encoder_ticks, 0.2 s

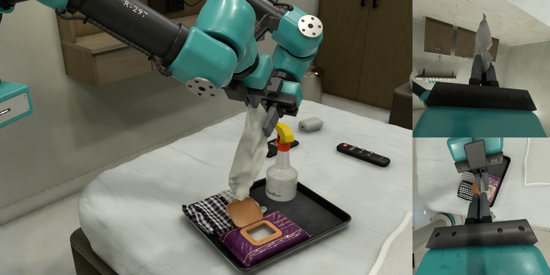R joints -19 72 61 -155 -41 -85, 743 231 881, 5 62 -79, 100 -9 0, 2. L joints 13 67 50 30 77 -117, 751 280 798, -7 -78 -62, 100 -8 -1, 5. Camera 999 -498 1170, -40 81 -44, 90 43 -2
1833,2864,2744,284,1582,1085,2,2197,2805,2621,2392,2929,712,5

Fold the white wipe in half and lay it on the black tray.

1833,2865,2743,284,1581,1085,3,2199,2809,2614,2391,2932,712,7
